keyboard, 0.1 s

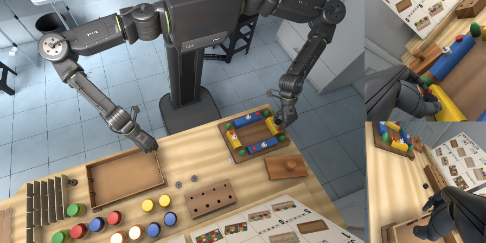R -141 771 265, 0 100 0, 85 0 -53, 19, tips 13 17 104, 13 62 106, 5 36 62, -8 34 56, -18 33 50. L 438 806 382, 0 100 -1, -20 0 98, 20, tips 21 -16 105, 13 -60 105, 5 -36 62, -9 -33 56, -18 -33 50. Base. Camera 845, -1 90 44, 100 1 0

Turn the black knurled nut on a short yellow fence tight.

R> d1 x1 L> d5 w2 x1 thumb -1 1 0
